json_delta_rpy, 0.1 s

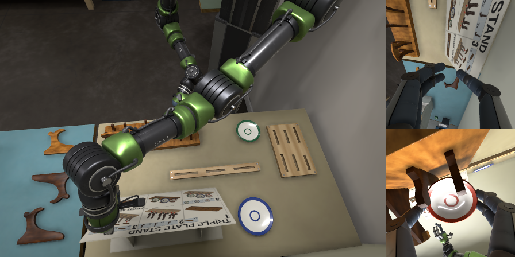R 382 -6 944, 74 61 -29, -56 80 24, 86, tips 0 -52 145, 12 52 146, -12 52 146. L 797 29 1171, -3 -20 -98, 79 60 -15, 20, tips 0 19 145, 12 -19 146, -12 -18 147. Base. Camera 753 223 1759, -41 -21 -89, -52 86 4

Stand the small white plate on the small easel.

{"right": {"grip": 0.71, "thumb": {"thumb_x": 0.0, "thumb_y": -1.3, "thumb_z": -0.1}, "index": {"index_x": 0.0, "index_y": 1.5, "index_z": -0.1}, "middle": {"middle_x": 0.0, "middle_y": 1.5, "middle_z": -0.1}}}
